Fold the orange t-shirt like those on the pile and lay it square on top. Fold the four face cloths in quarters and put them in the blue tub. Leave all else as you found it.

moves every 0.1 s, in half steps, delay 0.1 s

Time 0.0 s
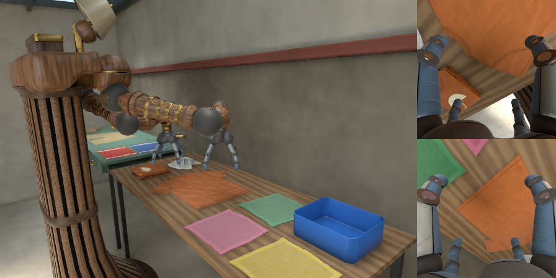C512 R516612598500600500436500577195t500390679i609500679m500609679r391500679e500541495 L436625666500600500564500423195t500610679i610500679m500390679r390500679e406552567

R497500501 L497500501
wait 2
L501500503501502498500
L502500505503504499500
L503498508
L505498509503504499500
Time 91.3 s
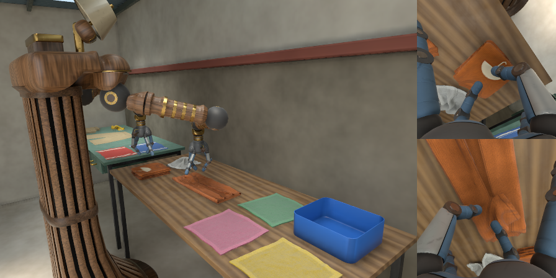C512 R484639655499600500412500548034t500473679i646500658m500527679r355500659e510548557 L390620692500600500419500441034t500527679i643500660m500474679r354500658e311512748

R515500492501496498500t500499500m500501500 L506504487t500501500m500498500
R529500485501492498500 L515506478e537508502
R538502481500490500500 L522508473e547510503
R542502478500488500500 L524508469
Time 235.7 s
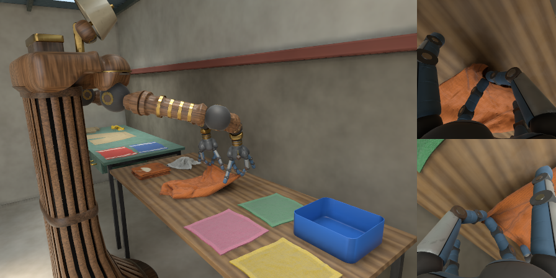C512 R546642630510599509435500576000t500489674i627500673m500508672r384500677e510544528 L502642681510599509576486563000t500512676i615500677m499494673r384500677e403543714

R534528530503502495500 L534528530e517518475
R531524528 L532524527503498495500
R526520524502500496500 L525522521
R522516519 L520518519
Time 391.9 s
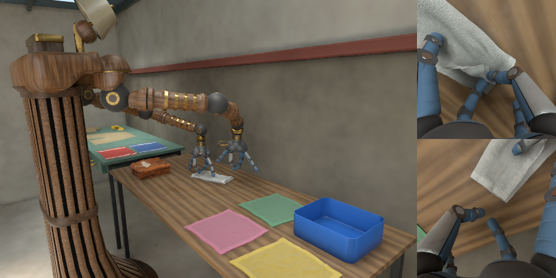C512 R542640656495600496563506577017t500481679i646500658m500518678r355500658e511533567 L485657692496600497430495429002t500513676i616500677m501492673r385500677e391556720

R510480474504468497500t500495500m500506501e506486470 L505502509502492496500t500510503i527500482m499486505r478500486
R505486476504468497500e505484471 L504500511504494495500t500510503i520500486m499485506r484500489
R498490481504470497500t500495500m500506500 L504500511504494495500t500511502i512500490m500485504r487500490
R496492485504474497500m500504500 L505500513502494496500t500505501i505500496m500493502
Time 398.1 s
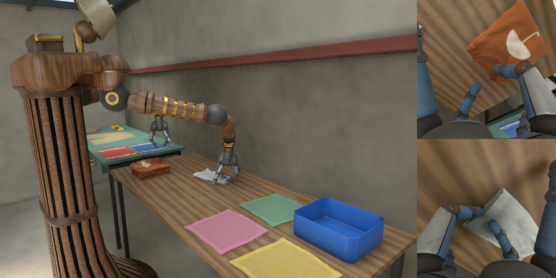C512 R527660661493600505422491561017t500479674i640500662m500516672r359500662e509546565 L415615716500600500424500436045t500532679i646500658m500468679r354500657e317529749

R495500502504500502500i492500505r508500505
R495500502504500502500i492500505r508500505
R495500502t500507497i492500505m500491496r508500505
R495500502501500503500t500511496i492500505m500489496r508500505
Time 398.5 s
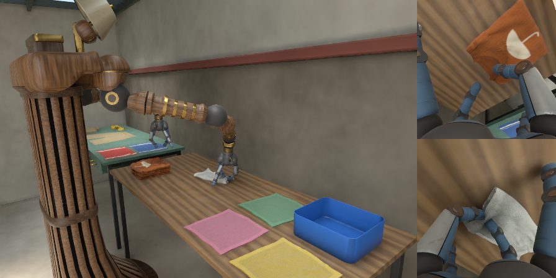C512 R526660661492599507422489561003t500485673i631500669m500508668r369500669e509547564 L415615716500600500423500436045t500532679i646500658m500468679r354500657e317529749

R495500502503500504500t500512496i492500504m500488496r508500505
R495500502505500504500t500513494i492500504m500487494r509500504
R495502502505500504500t500515493i492500504m500485492r508500504
R495504502505500504500t500516492m500484491r506500503
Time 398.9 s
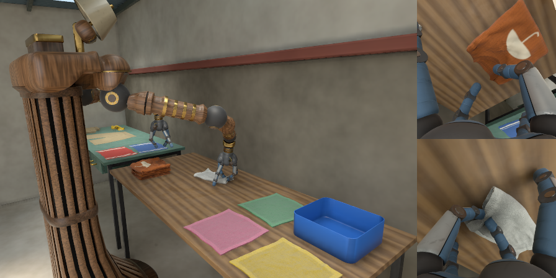C512 R525660662489599508422486561002t500485675i621500674m500507671r378500674e509548563 L415615716500600500423500436045t500532679i646500658m500468679r354500657e317529749

R496504500505500504500
R496504500504500506500m500482489
R496506500
R496506500t500515491
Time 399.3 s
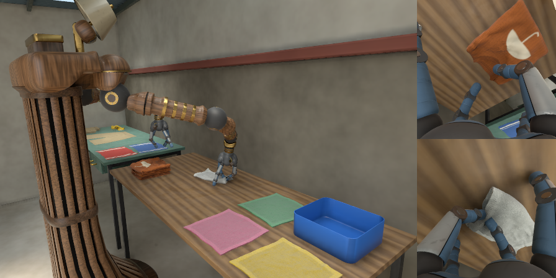C512 R524659663486598511422482560002t500487676i616500677m500508673r384500677e509550562 L415615716500600500423500436045t500532679i646500658m500468679r354500657e317529749

hold
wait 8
R496498498
R496488500
R495478502t500515490e504484500
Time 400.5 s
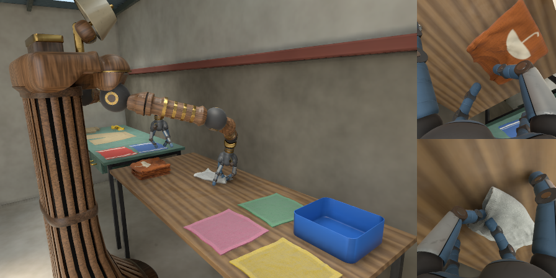C512 R524659663485598511423481560002t500487677i616500677m500508674r384500677e509550562 L415615716500600500423500436045t500532679i646500658m500468679r354500657e317529749

R494472504m500481487e504480500
R491468505e504480500
R488468507e504480502
R481466511498500499500
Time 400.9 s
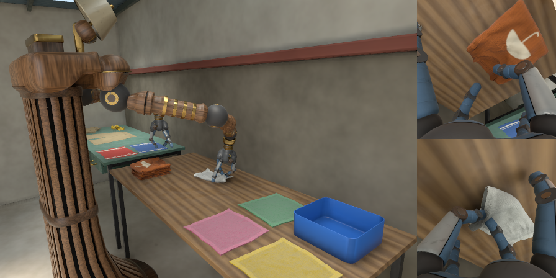C512 R522653664485598512423481560002t500487677i616500677m500508674r384500677e510546561 L415615716500600500424500436045t500532679i646500658m500468679r354500657e317529749

R477466515497500496500
R470466521495498493500
R466468524492498489500
R460472527488500488500e496460554
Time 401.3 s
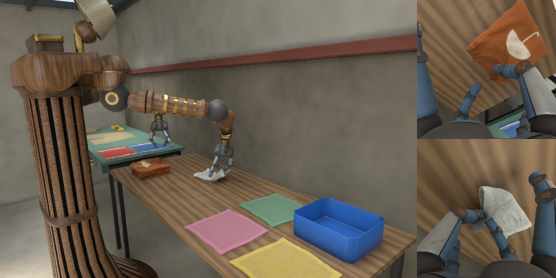C512 R518646667488599509422485561002t500487677i616500677m500508674r384500677e511540564 L415615716500600500424500436045t500532679i646500658m500468679r354500657e317529749

R458476531487500485500
R454482535486500482500
R449490535485498481500
R449496537485498481500e472476589
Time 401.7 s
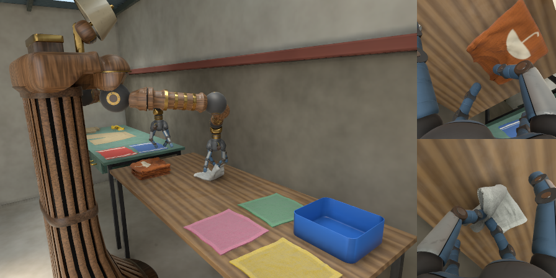C512 R509641674499600500421499561001t500487677i616500677m500508674r384500677e509532576 L415615716500600500424500436045t500532679i646500658m500468679r354500657e317529749

R451502536485500480500
R454510535486500482500
R456516532487500485500
R460520527490500488500
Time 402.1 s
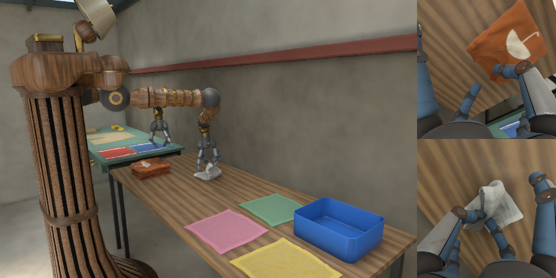C512 R499641682513599490422517560001t500487677i616500677m500508674r384500677e502529594 L415615716500600500423500436045t500532679i646500658m500468679r354500657e317529749

R464524525494498490500
R470528521
R475530515499500497500e478516532
R484528510
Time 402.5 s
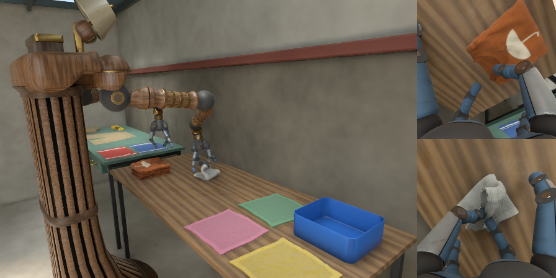C512 R491646687520597484423526558001t500487677i616500677m500507673r384500677e495533606 L415615716500600500423500436045t500532679i646500658m500468679r354500657e317529749

R485528508
R490528506
R492526503
R495522502
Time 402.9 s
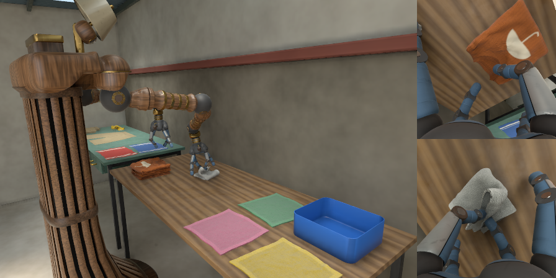C512 R489652690521596484423526558001t500487677i616500677m500507673r384500677e492537610 L415615716500600500424500436045t500532679i646500658m500468679r354500657e317529749

R498518499
R499510497
hold
hold
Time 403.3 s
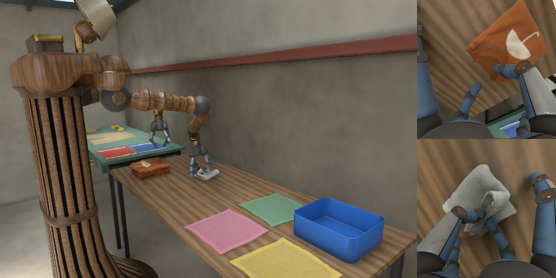C512 R488656690521597484423526558001t500487677i616500677m500507673r384500677e491539611 L415615716500600500424500436045t500532679i646500658m500468679r354500657e317530749

hold
hold
R502502496
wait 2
R499500497
hold
Rt500514491m500484489
R498500499503500504500t500512492m500486491
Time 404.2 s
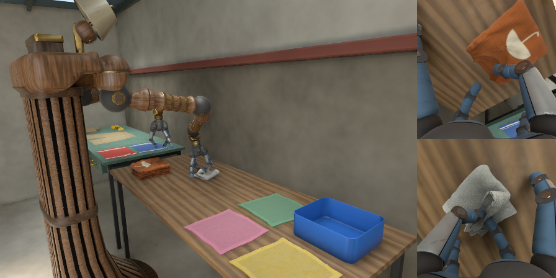C512 R488656690521597484423526558001t500487677i616500677m500507673r384500677e491539610 L415615716500600500423500436045t500532679i646500658m500468679r354500657e317530749

R496502500505500504500t500511493m500488492
R495502502505500507500t500508495i508500497m500493496r492500496
R494502504505500507500t500500499i517500491m500504502r481500489
R495500502505500507500t500494502i522500487m500512505r477500486
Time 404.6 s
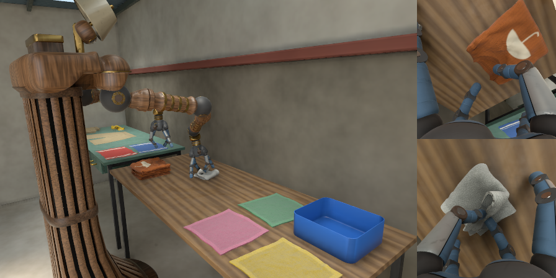C512 R487656690517598486422522559002t500486677i617500676m500508674r383500677e492540609 L415615716500600500423500436045t500532679i646500658m500468679r354500657e317530749

R495500502505500507500t500494502i517500489m500513505r480500487
R495502502505500507500t500491502i515500489m500515505r487500490e505502489
R492502503506500505500i509500492m500506502r491500493
R494500504506500505500t500490501m500506501
